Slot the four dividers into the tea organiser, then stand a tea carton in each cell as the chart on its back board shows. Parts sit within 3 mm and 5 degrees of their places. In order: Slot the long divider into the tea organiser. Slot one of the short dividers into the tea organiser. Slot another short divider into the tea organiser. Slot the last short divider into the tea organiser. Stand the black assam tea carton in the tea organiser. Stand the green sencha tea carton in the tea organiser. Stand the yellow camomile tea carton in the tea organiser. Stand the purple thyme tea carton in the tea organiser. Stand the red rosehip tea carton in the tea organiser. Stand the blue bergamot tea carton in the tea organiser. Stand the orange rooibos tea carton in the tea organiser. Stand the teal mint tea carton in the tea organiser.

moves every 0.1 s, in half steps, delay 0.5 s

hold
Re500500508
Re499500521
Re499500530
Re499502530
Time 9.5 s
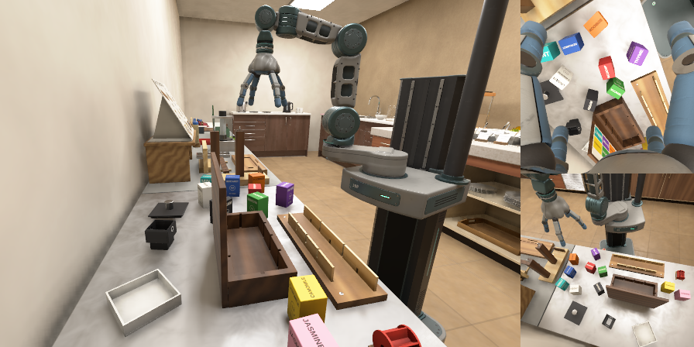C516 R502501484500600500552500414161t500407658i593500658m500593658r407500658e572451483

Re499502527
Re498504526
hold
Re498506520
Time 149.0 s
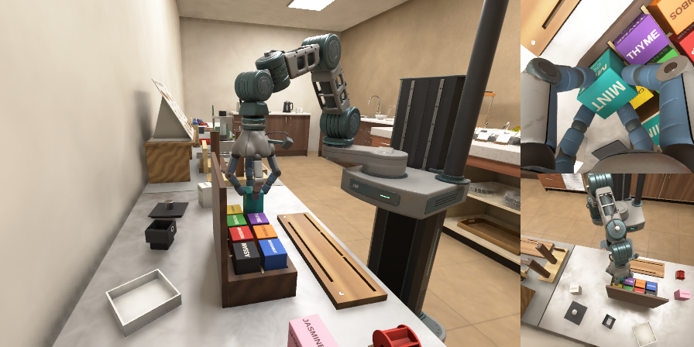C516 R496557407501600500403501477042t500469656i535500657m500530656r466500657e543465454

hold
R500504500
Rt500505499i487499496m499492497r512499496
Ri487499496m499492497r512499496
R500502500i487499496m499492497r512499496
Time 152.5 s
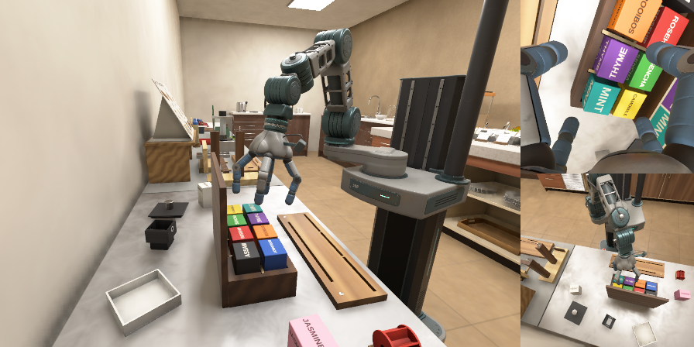C516 R503557399482597481403486519119t500431657i568500657m500569657r432500657e555459461

R521486478482532513500
R522484480483532512500
R524484478482532510500
R521486478480532512500
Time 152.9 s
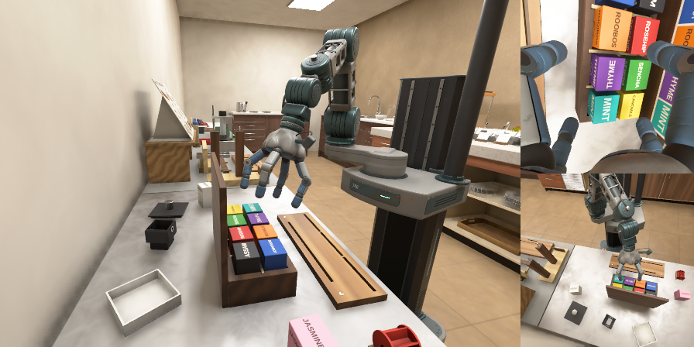C516 R507554395469591474412482544120t500430657i569500658m500570657r431500657e562458464

R521486478480532512500
R521486478482532510500
R522486477483534512500e512502456
R522488477482534513500e512502447
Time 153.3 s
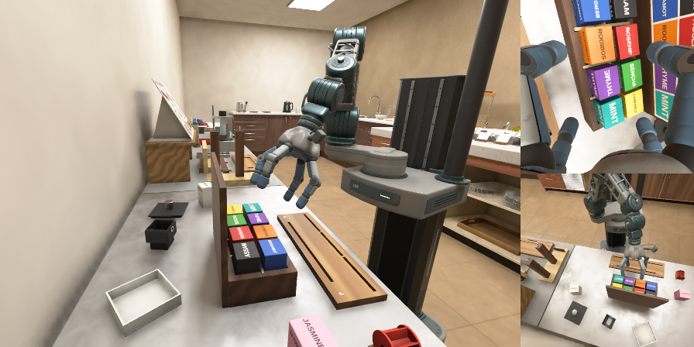C516 R511550390454584471427483566120t500430657i569500658m500570657r431500657e567457463

R521490476482532513500
R521494478482532510500
R519496480485530510500
R512500484490518507500
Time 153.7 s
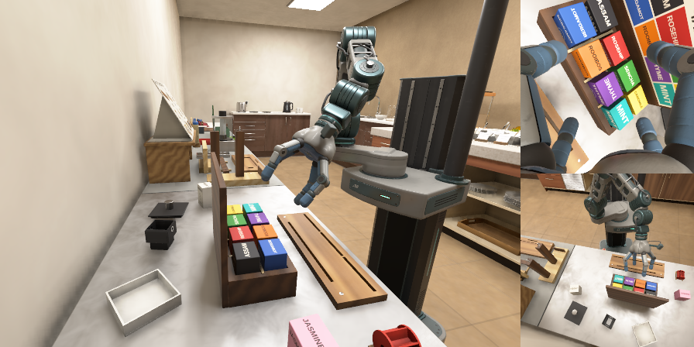C516 R515547386441576472446489583120t500430657i569500658m500570657r431500657e572458458

hold
hold
hold
hold
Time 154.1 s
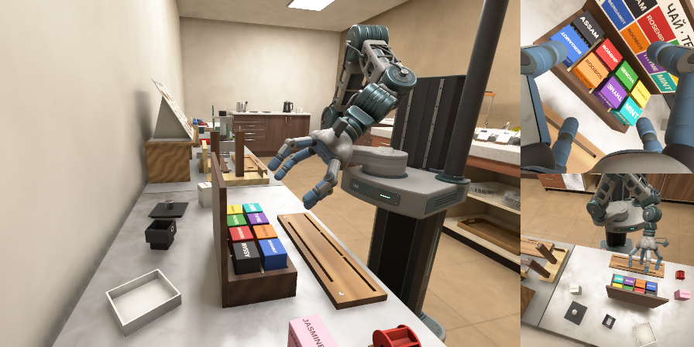C516 R520544381429567478468498595120t500430657i569500658m500570657r431500657e575459448

hold
hold
hold
hold
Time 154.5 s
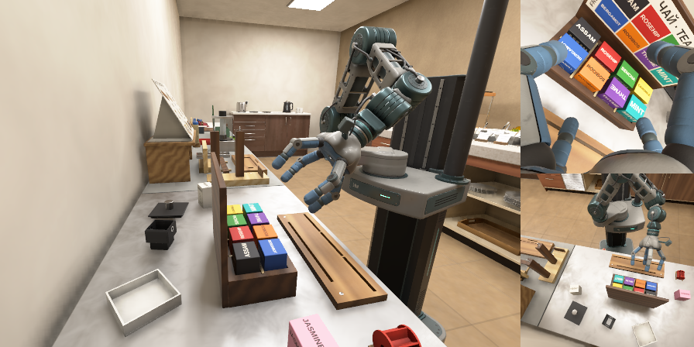C516 R521544379426564481476501597120t500430657i569500658m500570657r431500657e577462443

hold
hold
hold
hold
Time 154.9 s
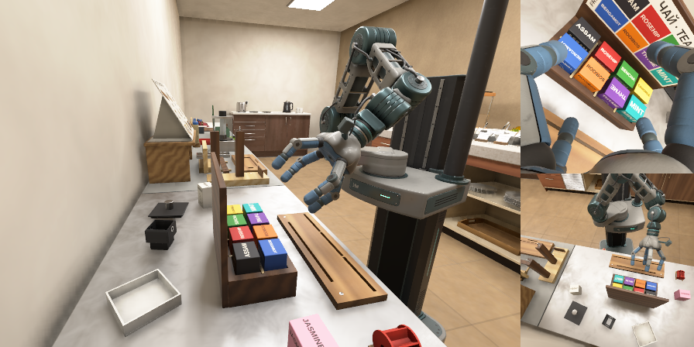C516 R521544379426564481476501597120t500430657i569500658m500570657r431500657e577462443

hold
hold
hold
hold
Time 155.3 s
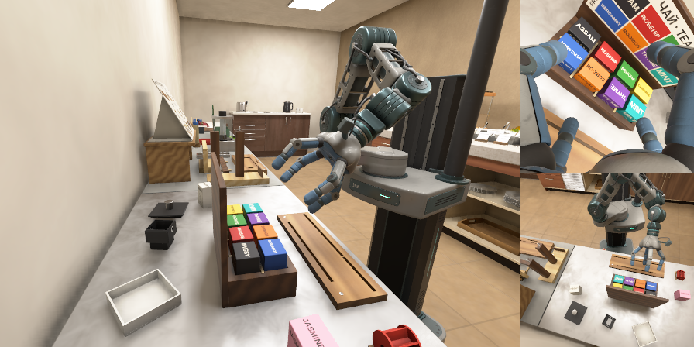C516 R521544379426564481475501597120t500430657i569500658m500570657r431500657e577462443

done
